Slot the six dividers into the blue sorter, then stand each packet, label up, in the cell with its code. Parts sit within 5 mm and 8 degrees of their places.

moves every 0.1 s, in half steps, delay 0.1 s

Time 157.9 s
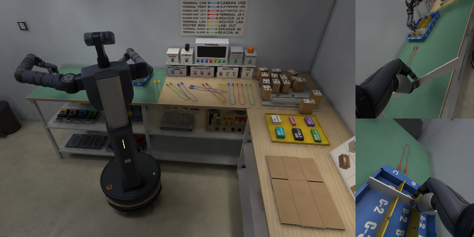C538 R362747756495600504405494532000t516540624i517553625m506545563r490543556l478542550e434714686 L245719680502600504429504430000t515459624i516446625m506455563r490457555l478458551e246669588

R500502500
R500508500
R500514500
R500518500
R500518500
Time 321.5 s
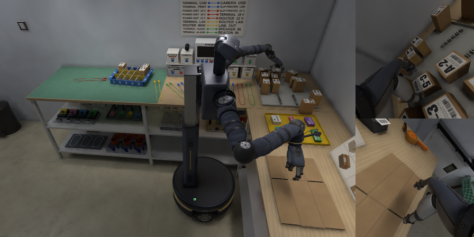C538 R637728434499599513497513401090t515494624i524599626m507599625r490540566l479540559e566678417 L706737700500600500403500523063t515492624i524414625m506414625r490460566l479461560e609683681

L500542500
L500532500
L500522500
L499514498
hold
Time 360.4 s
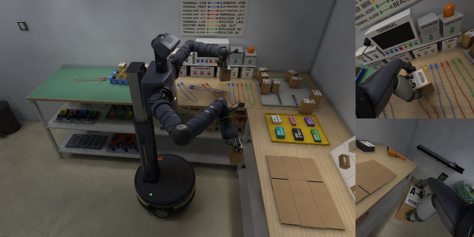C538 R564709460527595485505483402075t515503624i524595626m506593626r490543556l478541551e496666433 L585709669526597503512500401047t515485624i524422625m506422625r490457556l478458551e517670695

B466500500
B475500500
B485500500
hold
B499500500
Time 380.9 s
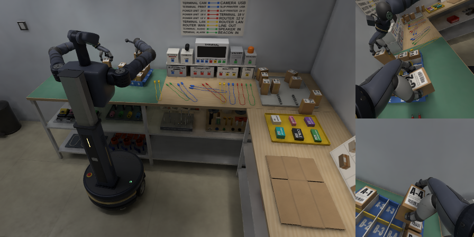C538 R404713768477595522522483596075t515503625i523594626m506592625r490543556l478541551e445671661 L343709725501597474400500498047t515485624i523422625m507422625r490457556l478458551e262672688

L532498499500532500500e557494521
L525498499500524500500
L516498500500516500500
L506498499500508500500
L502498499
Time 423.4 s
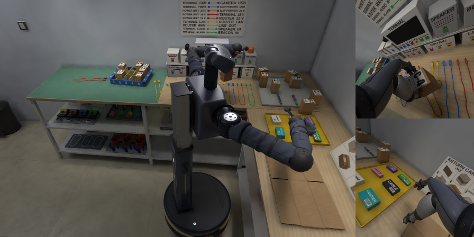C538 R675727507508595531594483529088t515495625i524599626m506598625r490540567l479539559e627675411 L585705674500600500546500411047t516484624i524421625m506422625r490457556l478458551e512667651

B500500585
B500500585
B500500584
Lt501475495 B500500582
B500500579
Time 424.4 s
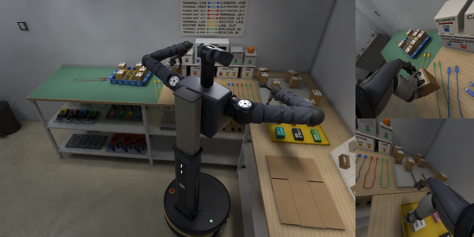C538 R653727589490595530563483576088t515495625i524599626m506598625r490540567l479539559e665675481 L486705678500600500587500450047t516484624i524422625m506422625r490457556l478458551e439667620

L502498499 B500500547
B500500540
B500500533
L503498501 B500500525
R502500499 B500500516
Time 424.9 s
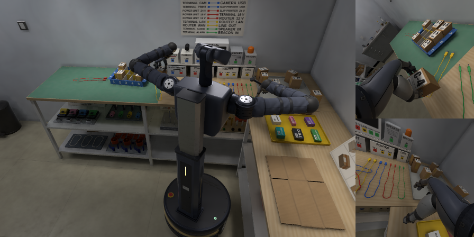C538 R639727607485595528550483585088t515495625i524599626m506598625r490540567l479539559e668675500 L461705670500600500593500464047t515484624i524422625m506422625r490457556l478458551e425667607

R502500496 L504498500 B501500508
B505500504
B516500506
B530500512
L502504508 B544500517
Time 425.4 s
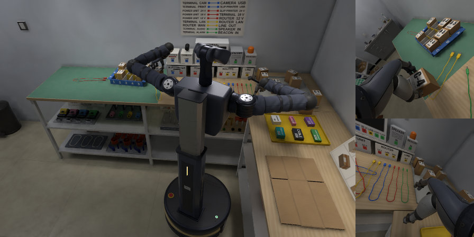C538 R638727613484595528547482586088t515495625i524599626m506598625r490540567l479539559e671675509 L458705670500600501595500467047t515484624i524422625m506422625r490457556l478458551e425667610

B554501522
R502504508 L501502506 B560501525
Lt500475494 B561501525
B558501523
B552501522
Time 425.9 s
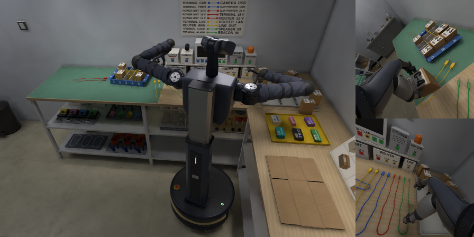C538 R643728649482595526540483590088t515495625i524599626m506598625r490540567l479539559e684675549 L459705692500600500597500475047t515484624i524422625m506422625r490457556l478458551e431667628

B542501517
R500498496 L499498498 B530500512
B515500505
hold
L498494489
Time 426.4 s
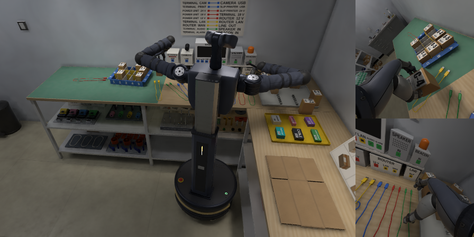C538 R645728670481595525536483592088t515495625i524599626m506598625r490540567l479539559e689675567 L459706704500600499598500480047t514484624i524422625m506421625r490457556l478458551e433667636

hold
hold
hold
Lt503475495i499512499
hold
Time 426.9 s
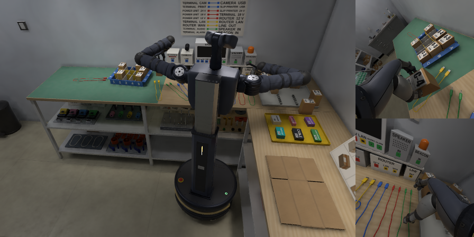C538 R645728669481595525536483592088t515495625i524599626m506598625r490540567l479539559e689675566 L459706703500600500598500480047t514484624i524422625m506421625r490457556l478458551e433667636

hold
hold
hold
R514500501498498501500 L487500506
R532498502498496501500 L469500510
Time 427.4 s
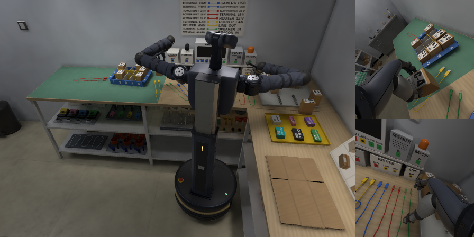C538 R645728668481595525536483592088t515495625i524599626m506598625r490540567l479539559e689675565 L458705703500600500598500480047t515484624i524422626m506422625r490457556l478458551e433667635

R556498503496494500500 L446502519
R574496506494492501500 L428502525
R590496509492490502500 L415504530
R595496510492490502500 L410504534
R597496509492490502500 L409504535
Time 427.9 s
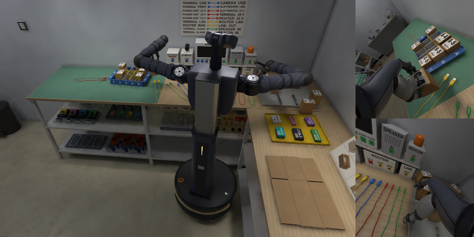C538 R663727670478596519530489595088t515495625i524599626m506598625r490540567l479539559e690674561 L441706709500600500598500480047t515484624i524422626m506421625r490457556l478458551e430671632

R597494509491490501500 L409504535501502502500
R597496509491488501500 L409504535
R594496508493488500500e497500525 L406504534
R590498509493490500500e495500531 L407504536
R582496508493490500500e494506536 L409504535
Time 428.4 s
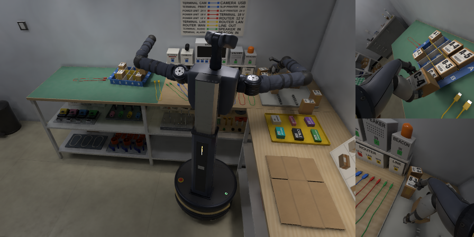C538 R688726672475596509520496598088t515495625i524599626m506598625r490540567l479539559e689674565 L416708718500600499598500479047t515484624i524422626m506421625r490457556l478458551e431671634

R562498506494492501500e493506535 L413502534
R542498503 L421502532
R522500501499498498500 L439502523
L460500515503502501500
R502500499 L481498507
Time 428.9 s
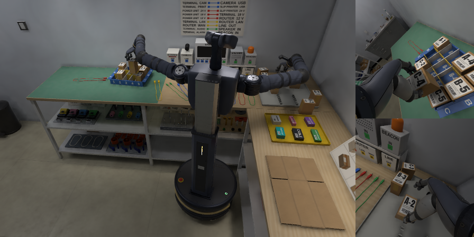C538 R700726673474597504515500599088t515495625i524599626m506598625r490540567l479539559e688675571 L396709726500600499598500479047t515484624i524421626m506421625r490457556l478458551e437667641

hold
hold
hold
hold
hold
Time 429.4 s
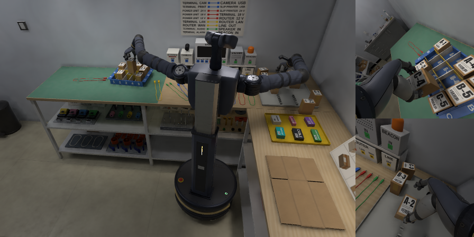C538 R700726673475597504515500599088t515495625i524599626m506598625r490540567l479539559e688675571 L395709726500600500598500478047t515484624i524422626m506421625r490457556l478458551e437667641

L499504498
L499512498
L501528497503500501500
L501542497
L499550498
L499552498
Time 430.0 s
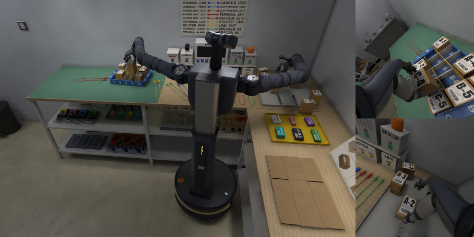C538 R700726673475597504515500599088t515495625i524599626m506598625r490540567l479539559e688675571 L395716726500600502598501478047t515484624i524422626m506421625r490457556l478458551e435670640

L502544499
L503532501
L501522502
L499518503
L501516502
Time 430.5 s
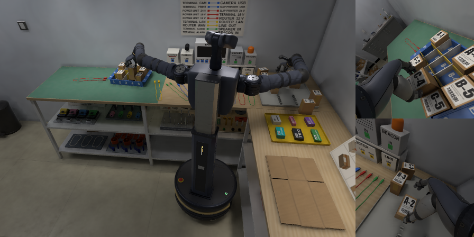C538 R700726673475597504515500599088t515495625i524599626m506598625r490540567l479539559e688675571 L395726726500600502598501478047t515484624i524422626m506421625r490457556l478458551e435672640

L501514502
L501510502
L500506500
hold
hold
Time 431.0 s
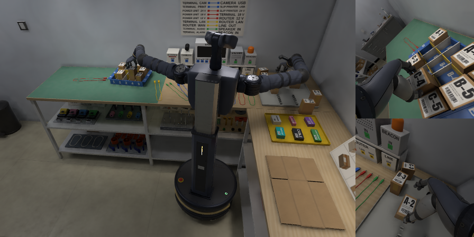C538 R700726673475597504515500599088t515495625i524599626m506598625r490540567l479539559e688675571 L395729727500600502598501478047t515484624i524422626m506421625r490457556l478458551e436672641

hold
L502506499
L502514499
L499526498
L499534498
L499532498
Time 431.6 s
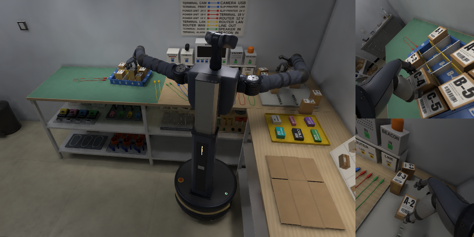C538 R700726673475597504515500599088t515495625i524599626m506598625r490540567l479539559e688675571 L395734727500600502598501478047t515484624i524422626m506421625r490457556l478458551e436674641

L500526500
L502516499
L502508499
hold
hold
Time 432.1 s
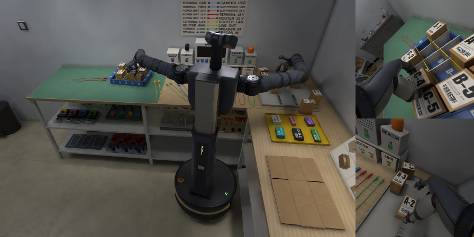C538 R700726673475597504515500599088t515495625i524599626m506598625r490540567l479539559e688675571 L395739726500600502598501478047t515484624i524421626m506421625r490457556l478458551e437674642

hold
L500504500t501487498i499507499m500506499
Lt501500500i500500501m500501500
Lt500502500i500498500m500499500
Lt500503500i500498500m500498500
Lt500503500i500497500m500497500
Lt500507500i500495500m500495500r500501502l500501501
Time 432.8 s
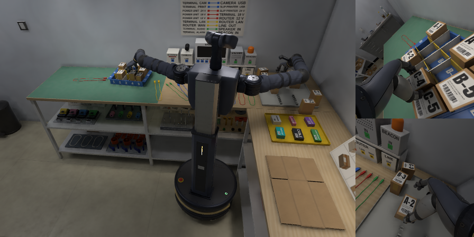C538 R700726673475597504515500599088t515495625i524599626m506598625r490540567l479539559e688675571 L395739726500600502598500478053t515486624i524418626m506418626r490457556l478458551e437674642

Li500497499r500503503l501503503
Lt499507500m500499499r500501505l500501504
Lm500501500r500501503l500501503
Lm500501500r500500502l500499504
L500498500r500499504l501501504
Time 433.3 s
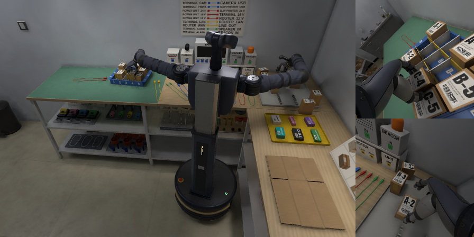C538 R700726673475597504515500599088t515495625i524599626m506598625r490540567l479539559e688675571 L395739726500600502598500478061t515492624i524415625m506416625r490459561l478460555e437675642

L500490500r500500504l501501504
L506478499t500500501r500500502
L519464493t500498501r500500502
L540462485t500497500i500501500r500501501
L563470476
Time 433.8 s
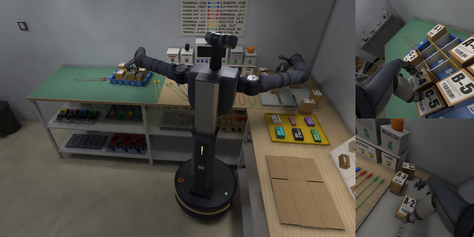C538 R700726673475597504515500599088t515495625i524599626m506598625r490540567l479539559e688675571 L399732725500600502598501478061t515492625i524415625m506416625r490459565l479461559e434674638

L578480471r500501501
L589488469
L595496468
L597498467
L598500464499500498500
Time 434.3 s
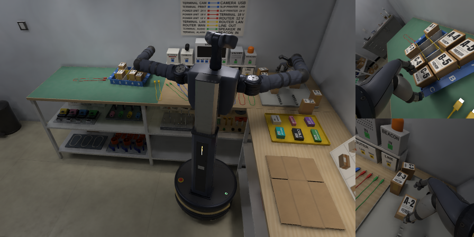C538 R700726673475597504515500599088t515495625i524599626m506598625r490540567l479539559e688675571 L422729717499600502598501478060t515491624i524416625m506416625r490460566l479461559e430676631

L596502465
L596502465
L597502467
L595502468
L591502468
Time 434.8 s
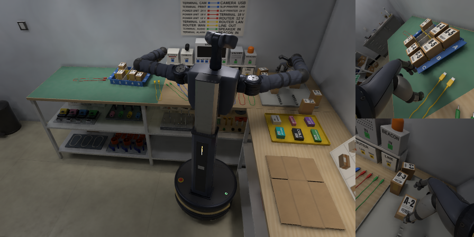C538 R700726673475597504515500599088t515495625i524599626m506598625r490540567l479539559e688675571 L447729708499600503598501478060t515491624i524416625m506416625r490460566l479461559e430676632

L577502472
L556502480e513488518
L533502489e507490512
Le505490504
hold
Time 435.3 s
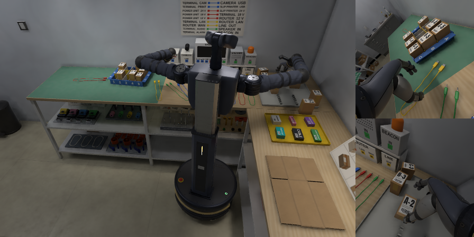C538 R700726673475597504515500599088t515495625i524599626m506598625r490540567l479539559e688675571 L460729704500600502598501478060t515491624i524416625m506416625r490460566l479461559e433673636

hold
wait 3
L501500502
hold
hold
hold
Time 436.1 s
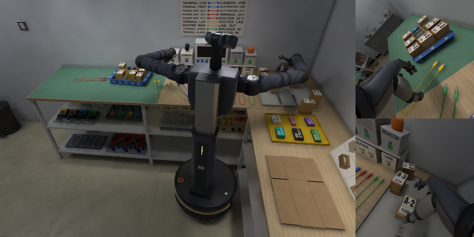C538 R700726673475597504515500599088t515495625i524599626m506598625r490540567l479539559e688675571 L460729704500600502598501478060t515491624i524416625m506416625r490460566l479461559e433673637

R499510498 Lt500508500i500492500m500492500
R499524498 Lt500514500i500485500m500485500
R501542497 Lt500513500m500487500
R502554499 Li500493500
R502556499
